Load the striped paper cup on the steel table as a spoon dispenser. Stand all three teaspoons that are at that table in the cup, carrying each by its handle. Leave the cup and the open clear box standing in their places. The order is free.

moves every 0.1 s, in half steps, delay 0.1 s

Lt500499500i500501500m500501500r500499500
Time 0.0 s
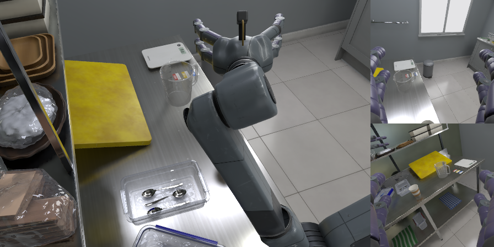C546 R673613454403515517521529594151t522413676i522587676m478587676r478413676e774691397 L526586404507513599600493494151t522588676i522412676m478412676r478588676e563672314

L497504499498500497500t500491500i500509500m500509500r500491500
L494512497494498494500t500488500i500512500m500512500r500488500
L485522495487496489500t500489500i500511500m500511500r500489500
L478534494480494482500t500492500i500511500m500511500r500489500
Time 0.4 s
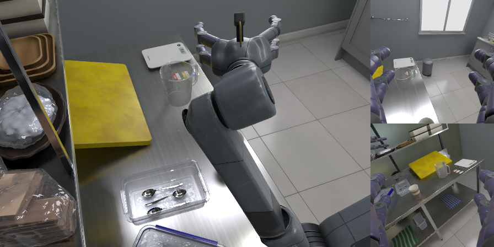C546 R672613454403515517521529594151t522413676i522587676m478587676r478413676e774691397 L525588403507516598599490495135t522577676i522423676m478423676r478577676e563672314

L472548491473492474500t500495500i500511500m500511500r500489500
L465560488467488468500t500495500i500511500m500511500r500489500
L460568487464482466500t500494500i500511500m500511500r500489500
L457574486464478466500t500493500i500511500m500511500r500489500
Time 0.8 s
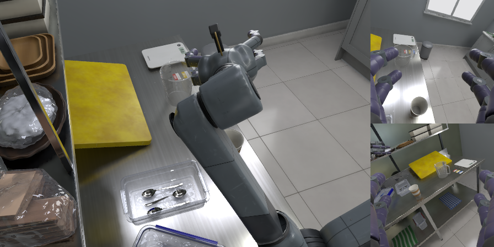C546 R672613454403515517521529594151t522413676i522587676m478587676r478413676e774691397 L516603400504539592593465510112t522568676i522437676m478437676r478563676e561666307

L456576484462476467500t500492500i500511500m500511500r500489500
L458576483460474468500t500492500i500511500m500511500r500488500
L458576483461470469500t500491500i500512500m500512500r500488500
L459576482463468473500t500491500i500512500m500512500r500488500
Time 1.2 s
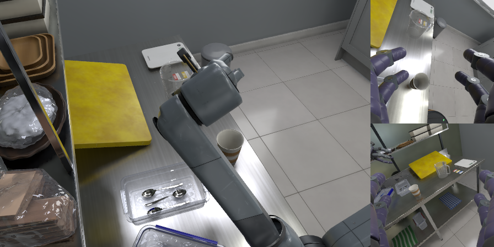C546 R672613454403515517521529594151t522413676i522587676m478587676r478413676e774691397 L506621396500563578576449540088t522558676i522451676m478451676r478549676e559660301

L461576481464468475500t500491500i500512500m500512500r500488500
L460576479466466478500t500491500i500512500m500512500r500488500
L460574479468464482500t500489500i500512500m500512500r500488500
L463572480471464482500t500488500i500512500m500512500r500488500
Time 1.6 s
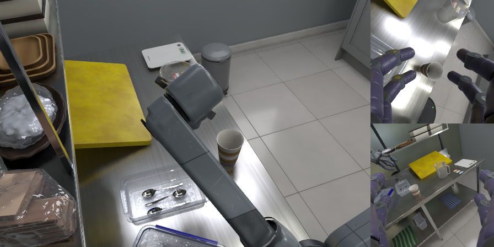C546 R672613454403515517521529594151t522413676i522587676m478587676r478413676e774691397 L498637392497579561555450567066t522548676i522463676m478463676r478536676e558657298

L465568479475466485500t500488500i500513500m500513500r500487500
L465566479477468488500t500487500i500513500m500513500r500487500
L466566481476468491500t500487500i500511500m500511500r500493500
L467564480477466493500t500487500i500506500m500506500r500494500
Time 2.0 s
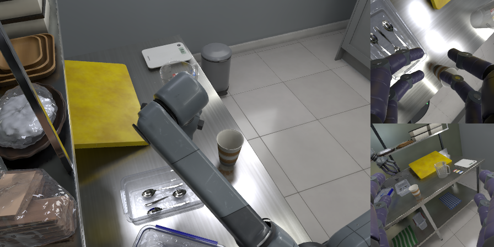C546 R672613454403515517521529594151t522413676i522587676m478587676r478413676e774691397 L490653386493590544529460587034t522532676i522478676m478478676r478522676e557654296

L468566477480466493500t500487500i500504500m500504500r500496500
L468566477480466493500t500496498i500508497m500508497r500491497
L469564479479466496500t500488494i500521491m500521491r500478491
L467562480480466498500t500498500i500499500m500499500r500501500
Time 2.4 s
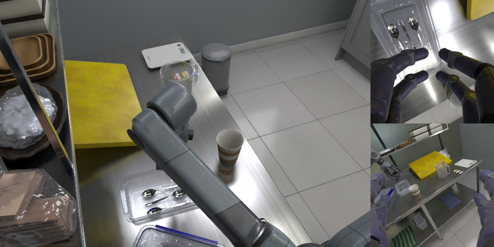C546 R672613454403515517521529594151t522413676i522587676m478587676r478413676e774691397 L482668381490596526502474597014t522519675i522487675m478487675r478514675e556651295

L471558482481468499500t500499502r500507503
L475554482480472502500
L479548484481476504500
L484542489483480503500r500501500
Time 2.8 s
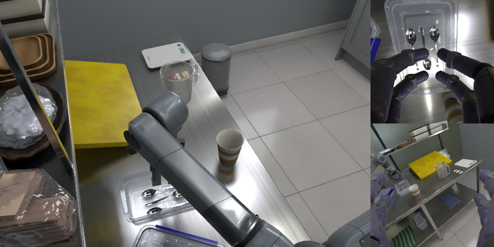C546 R672613454403515517521529594151t522413676i522587676m478587676r478413676e774691397 L475683375486599506477491597014t522517676i522484676m478484676r478516676e554647296

L486534492486484504500
L490526494489490504500
L494518497492494502500
L496510498494496501500
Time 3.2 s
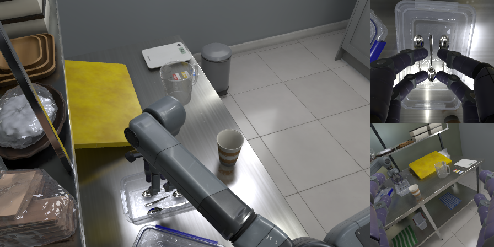C546 R672613454403515517521529594151t522413676i522587676m478587676r478413676e774691397 L473689373484599496469499595014t522517676i522484676m478484676r478517676e552644298

L499506498
L500502500
hold
hold
L500500500
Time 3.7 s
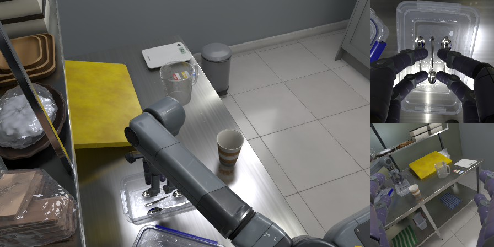C546 R672613454403515517521529594151t522413676i522587676m478587676r478413676e774691397 L473690373484599494468500595014t522517676i522484676m478484676r478517676e552643298

L503510501
L508524502
L511542503501498502500
L512554505
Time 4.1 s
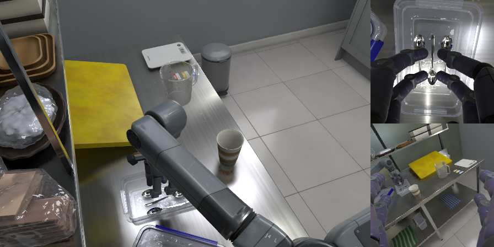C546 R672613454403515517521529594151t522413676i522587676m478587676r478413676e774691397 L474694374484598494468500595014t522517676i522484676m478484676r478517676e552644298

L511556503
L508548502e509520499
L504536500
L500520500
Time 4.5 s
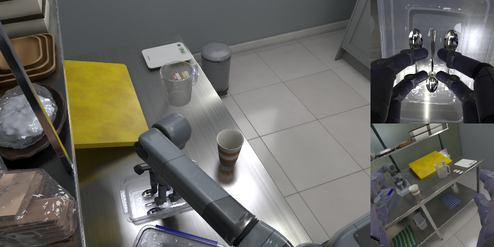C546 R672613454403515517521529594151t522413676i522587676m478587676r478413676e774691397 L476706374483598494467500594014t522517676i522484676m478484676r478517676e555649297

L500508500
hold
hold
L500500500
L500504500500502500500
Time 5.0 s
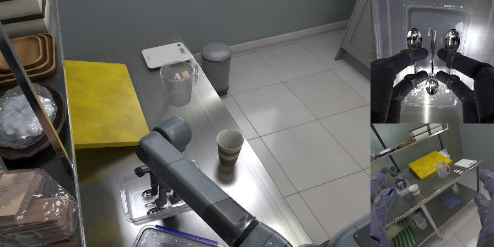C546 R672613454403515517521529594151t522413676i522587676m478587676r478413676e774691397 L476707374483598494467500594014t522517676i522484676m478484676r478517676e555649297

L498508501
L498510501
L500510500
L502510499
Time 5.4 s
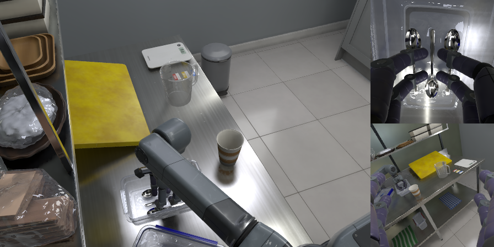C546 R672613454403515517521529594151t522413676i522587676m478587676r478413676e774691397 L475709374483598495468500595014t522517676i522484676m478484676r478517676e555649297

L502510499
L500510500
L500510500
L500516500
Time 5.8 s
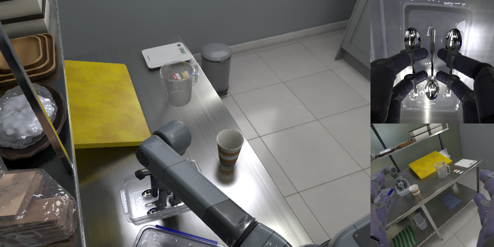C546 R673613454403515517521529594151t522413676i522587676m478587676r478413676e774691397 L475711374483598495468500595014t522517676i522484676m478483676r478516676e555650297

L500500500
Lr500501501
L498502501500500500500
hold
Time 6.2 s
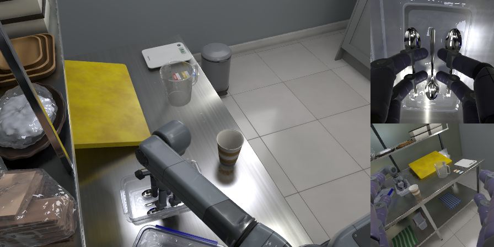C546 R672613454403515517521529594151t522413676i522587676m478587676r478413676e774691397 L475711374484599495468500595014t522517676i522484676m478483676r478516676e555649297

hold
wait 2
Lt500496500i500504500m500504500r500496500
Lt500495500
Lt500495500i500505500m500505500r500495500
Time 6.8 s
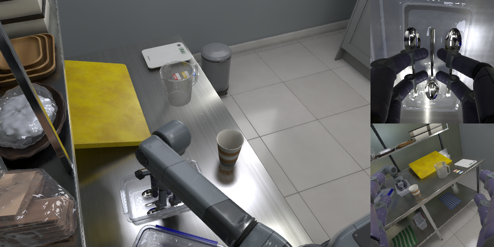C546 R673613454403515517521529594151t522413676i522587676m478587676r478413676e774691397 L475711374484598495468500595011t522515676i522485676m478485676r478515676e555649297

Lt500495500i500505500m500505500r500495500
Lt500495500i500505500m500504500r500496500
Lt500495500i500505500m500505500r500495500
Lt500499499i500501499m500502499r500498499
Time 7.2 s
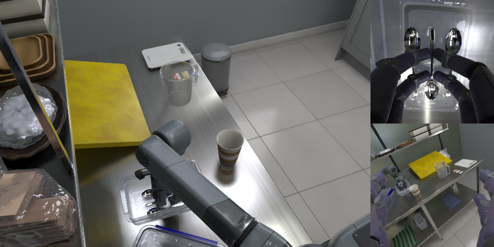C546 R673613454403515517521529594151t522413676i522587676m478587676r478413676e774691397 L475710374484599495468500595000t522509676i522491676m478489676r478511676e555649297

L500496500t500497498i500505497m500506497r500494497
L500488500t500498498i500504497m500505497r500495497
L500472500t500495498i500507497m500508497r500492497
L500462500t500498499i500503499m500504498r500496498
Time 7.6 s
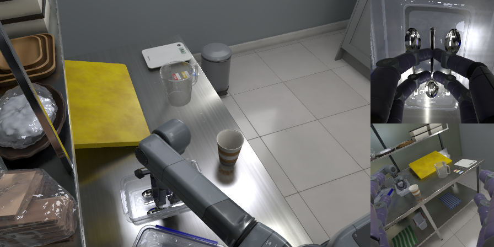C546 R672613454403515517521529594151t522413676i522587676m478587676r478413676e774691397 L475709374484598495468500595000t522508675i522492675m478490675r478510676e555649297

L500454500
L500450500
L500448500i500503499m500504499
L500454500r500496499
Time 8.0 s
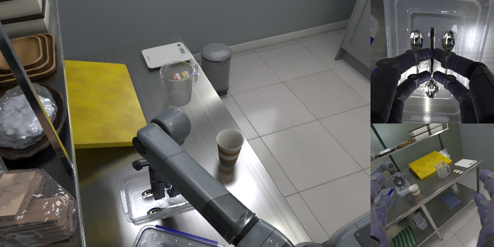C546 R672613454403515517521529594151t522413676i522587676m478587676r478413676e774691397 L475698374483598495468499595000t522508675i522492675m478489675r478510675e554647297

L500472500
hold
L500498500
hold
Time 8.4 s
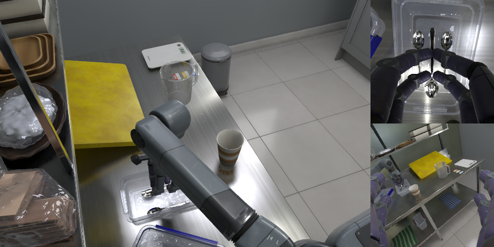C546 R672613454403515517521529594151t522413676i522587676m478587676r478413676e774691397 L475693374484598495468500595000t522508675i522492675m478489676r478510676e553645297

L501496502
L509484507500502504500
L519466512500504512500
L535440524500508523500
L552420537499510533500
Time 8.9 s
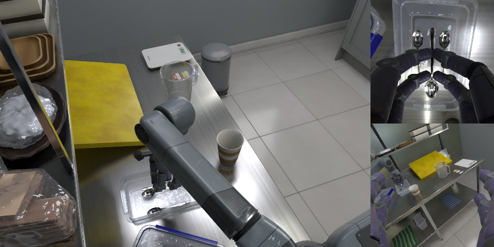C546 R672613454403515517521529594151t522413676i522587676m478587676r478413676e774691397 L477690376479598495469498595000t522508675i522492675m478489676r478510676e554645296

L570420547497512541500
L582426556496514549500
L591434565493516555500
L596442569491516556500
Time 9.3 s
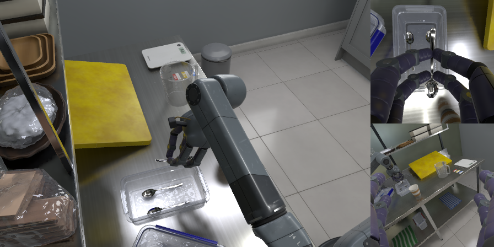C546 R673613454403515517521529594151t522413676i522587676m478587676r478413676e774691397 L490672386449586497480492598000t522508675i522492675m478489676r478510676e556646292

L593456568490514550500
L587472565490512543500
L571488553493508532500
L553498539493504520500
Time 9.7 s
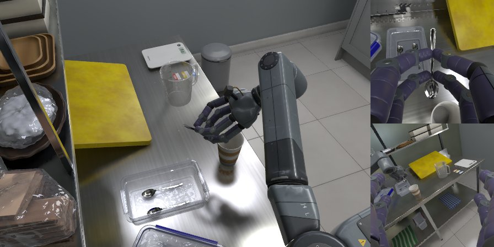C546 R673613454403515517521529594151t522413676i522587676m478587676r478413676e774691397 L510661402419559498494494600000t522508675i522492675m478489676r478510676e549634298

L542500531495504515500
L538500529495504512500
L537502527495504512500e487408568
L535502524495502512500e493406571
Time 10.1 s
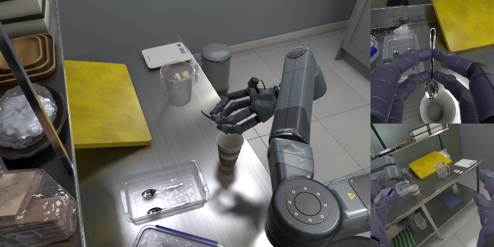C546 R672613454403515517521529594151t522413676i522587676m478587676r478413676e774691397 L521660410411546499498499600000t522508675i522492675m478489676r478510676e542610315

L527500519498502508500e500434560
Le502472527
L501500502
hold
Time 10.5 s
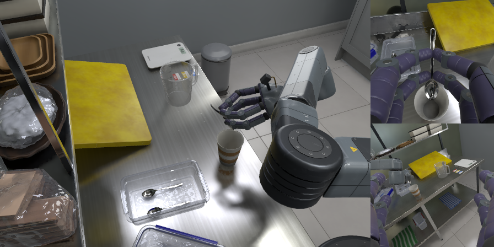C546 R673613454403515517521529594151t522413676i522587676m478587676r478413676e774691397 L526660414408540499499500600000t522508675i522492675m478489676r478510676e542600323

hold
hold
hold
hold
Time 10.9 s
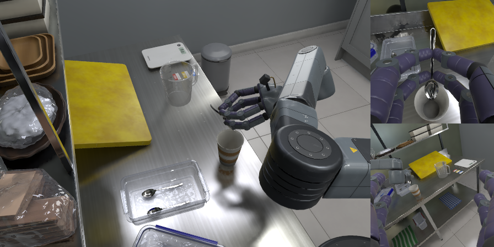C546 R672613454403515517521529594151t522413676i522587676m478587676r478413676e774691397 L525660414409541500500500600000t522508675i522492675m478489676r478510676e542600323

L501512497
L503526498
L504544500e506468538
L504558500e510450552
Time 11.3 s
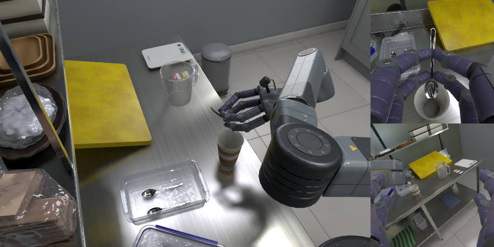C546 R672613454403515517521529594151t522413676i522587676m478587676r478413676e774691397 L526663414409541500500500600000t522508675i522492675m478489676r478510676e542600324

L503560501e513454562
L502558499e514458559
L501548497e515466554
L502534499e514474543
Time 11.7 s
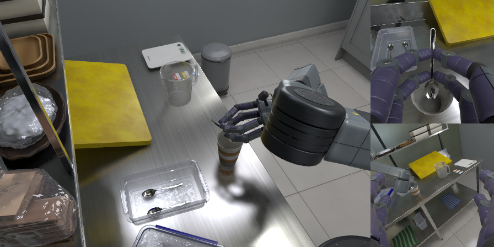C546 R673613454403515517521529594151t522413676i522587676m478587676r478413676e774691397 L526676414408540499499500600000t522508675i522492675m478489676r478510676e544589337

L500520500e512484532
L500512500e508488518
Lt500501500i500500499m500502499r500498499e504494507
L500500500t500505500i500495500m500497499r500503499
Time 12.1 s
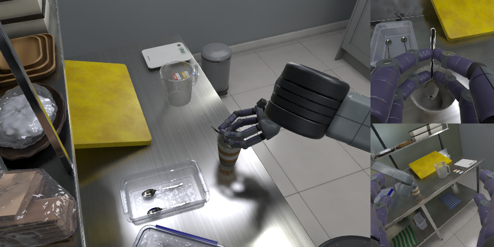C546 R672613454403515517521529594151t522413676i522587676m478587676r478413676e774691397 L526682414409540499499500600000t522508675i522492675m478489676r478510676e547585345

Lt500508501i500492501m500494500r500506500
Lr500506500
L502500499500498500500
hold
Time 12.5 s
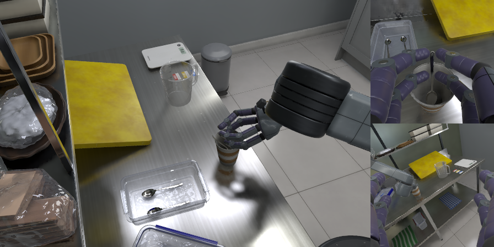C546 R672613454403515517521529594151t522413676i522587676m478587676r478413676e774691397 L526682414409541500500500600011t522515676i522485676m478485676r478515676e547584345

L500500500
hold
hold
L504488500502500499500
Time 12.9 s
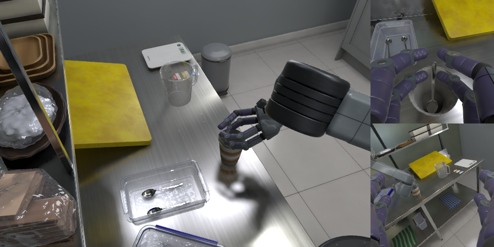C546 R672613454403515517521529594151t522413676i522587676m478587676r478413676e774691397 L527682413409541499499500600013t522516676i522484676m478484676r478517676e547584346

L506472499506498499500
L500458493515492498500
L489452485523488496500
L475464482524486493500
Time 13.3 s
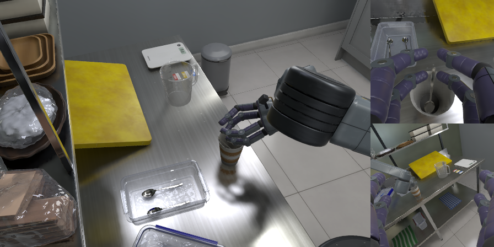C546 R673613454403515517521529594151t522413676i522587676m478587676r478413676e774691397 L527675413409542499495492600013t522516676i522484676m478484676r478517676e546584340

L466482481524484493500
L463490480524484493500
L464492482524486493500e502512443
L461492481525484492500e512480461
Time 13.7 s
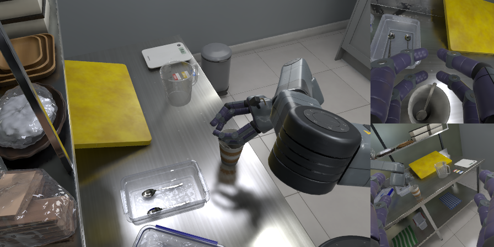C546 R672613454403515517521529594151t522413676i522587676m478587676r478413676e774691397 L520671408413549498483474595013t522516676i522484676m478484676r478517676e544589323

L451492476531478489500e520456467
L442494472534472487500e527442470
L435496469536470486500e531440475
L422504462543462482500e525464464
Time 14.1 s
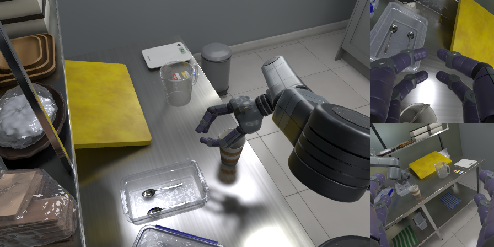C546 R673613454403515517521529594151t522413676i522587676m478587676r478413676e774691397 L508670402418556495464454581013t522516676i522484676m478484676r478517676e549581315

L406512455552452479500e516494451
L399526455553444476500e504516456
L399536455550440475500
L407542460545442478500
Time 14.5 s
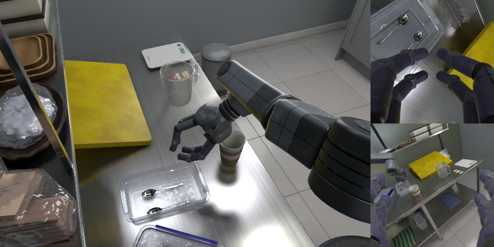C546 R673613454403515517521529594151t522413676i522587676m478587676r478413676e774691397 L488675392431572491431438538013t522516676i522484676m478484676r478517676e552579306

L415544466540444481500
L430544472530450485500
L445544477521460485500
L461538486515472489500
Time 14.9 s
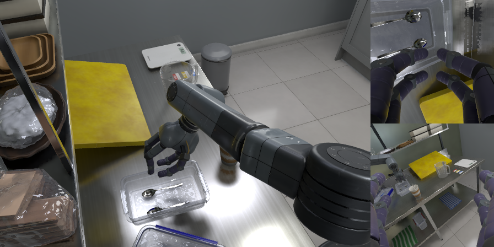C546 R672613454403515517521529594151t522413676i522587676m478587676r478413676e774691397 L471685385447584487417446489013t522516676i522484676m478484676r478517676e549589304

L477524493509482495500
L491510496
L499502498501498502500
hold
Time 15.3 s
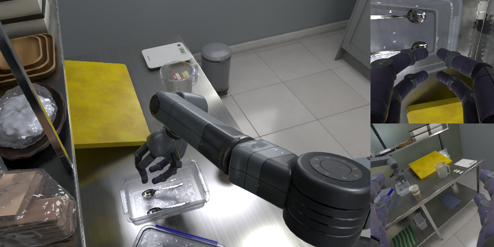C546 R672613454403515517521529594151t522413676i522587676m478587676r478413676e774691397 L466690383452587486417450475013t522516676i522484676m478484676r478517676e546596306

L500498500
hold
hold
L503514494
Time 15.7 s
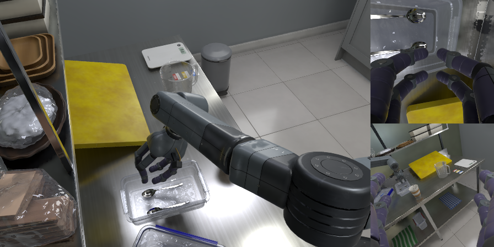C546 R672613454403515517521529594151t522413676i522587676m478587676r478413676e774691397 L466690383452586486417450475013t522516676i522484676m478484676r478517676e546596306

L505530488
L505550485
L505566485
L504564491
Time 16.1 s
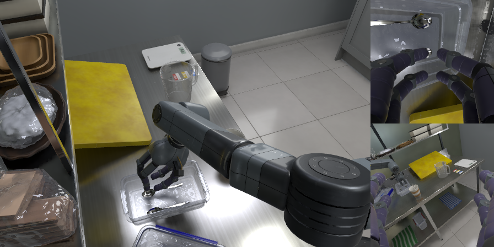C546 R673613454403515517521529594151t522413676i522587676m478587676r478413676e774691397 L467699380452586486417450475013t522516676i522484676m478484676r478517676e546596306

L502552496499502498500
L502532499
L502516499497500499500
L501502495487500498500
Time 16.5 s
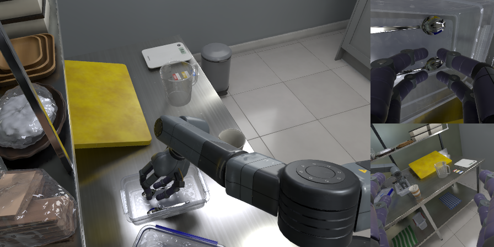C546 R672613454403515517521529594151t522413676i522587676m478587676r478413676e774691397 L467709379452587485416450477013t522516676i522484676m478484676r478517676e545602307

L503496489475500494500
L506494483466500490500
L506494478463498489500
L505496481474498495500
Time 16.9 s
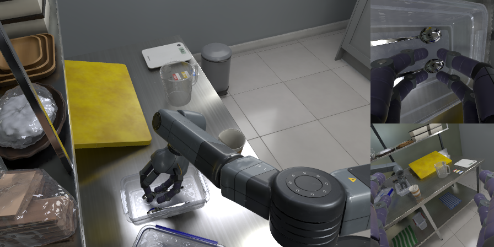C546 R672613454403515517521529594151t522413676i522587676m478587676r478413676e774691397 L469708375459584466413452488013t522516676i522484676m478484676r478517676e543615310

L505496485486500499500
L505488493493502500500
L502480496497506499500
L504474495496524500500
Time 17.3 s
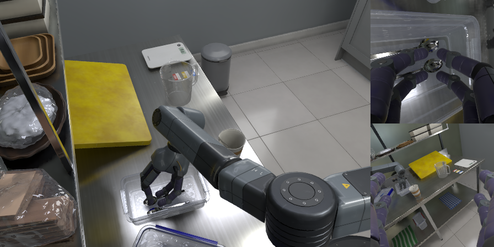C546 R672613454403515517521529594151t522413676i522587676m478587676r478413676e774691397 L470706373459582461412453492013t522516676i522484676m478484676r478517676e543616311

L508474493489542502500
L508482493480556498500
L507490496472566491500
L502494499465570488500
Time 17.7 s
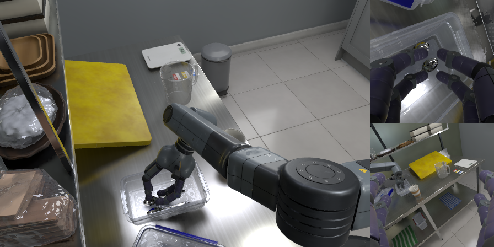C546 R673613454403515517521529594151t522413676i522587676m478587676r478413676e774691397 L470702372447579468415455529013t522516676i522484676m478484676r478517676e544602308

L501498502462570490500
L503500505458568492500
L506500506458564492500
L506508506462556494500
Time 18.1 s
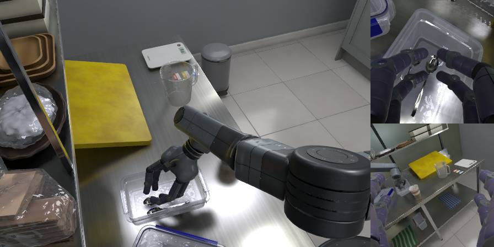C546 R672613454403515517521529594151t522413676i522587676m478587676r478413676e774691397 L471701373437574476447482583013t522516676i522484676m478484676r478517676e547592308

L504514507466548497500
L503518505477532497500
L502516503488518500500
L501508502
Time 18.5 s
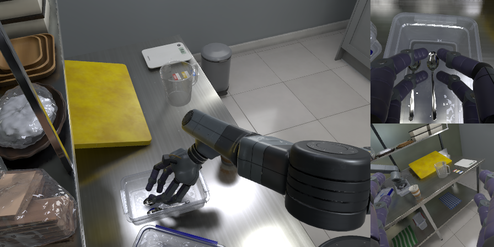C546 R672613454403515517521529594151t522413676i522587676m478587676r478413676e774691397 L471704374433571479470499595013t522516676i522484676m478484676r478517676e546592310

hold
L502500499500500500500
L500500500
hold
hold
